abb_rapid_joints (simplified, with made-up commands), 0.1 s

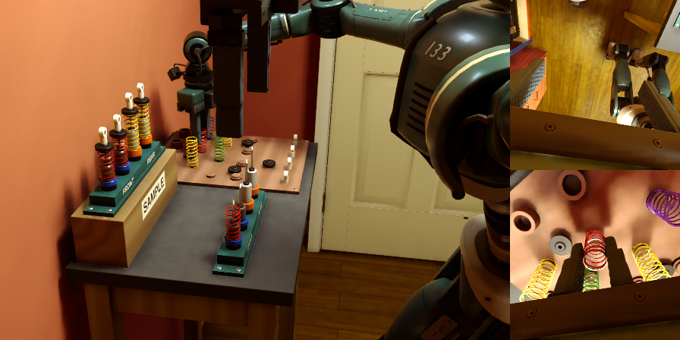R joints 92 43 -109 60 -80 76 -146, 575 -365 43, 0 -1 -100, -31 -95 1, 25. L joints 1 121 31 104 130 -108 29, 316 365 388, 0 0 -100, 0 -100 0, 110. Torso joints 405. Base. Camera 218 835 547, 17 -89 -43, -98 -19 1
T_ROB_R: MoveAbsJ [91.9,42.7,-109.1,60.4,-80.2,75.7,-145.9], v10, fine, tool0;
T_ROB_R: g_MoveTo 24.6;
T_ROB_L: MoveAbsJ [1.1,120.9,30.7,104.3,129.9,-108.3,29.4], v10, fine, tool0;
T_ROB_L: g_MoveTo 110.0;
Set_torso [404.7];
Set_base [0.0,0.0,0.0];

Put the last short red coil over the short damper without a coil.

T_ROB_R: MoveAbsJ [95.6,43.2,-110.1,62.8,-79.2,77.8,-144.3], v150, fine, tool0;
T_ROB_R: g_MoveTo 20.8;
T_ROB_L: MoveAbsJ [1.2,120.7,30.6,104.4,129.8,-108.3,29.5], v10, fine, tool0;
Set_base [-0.1,0.0,0.0];
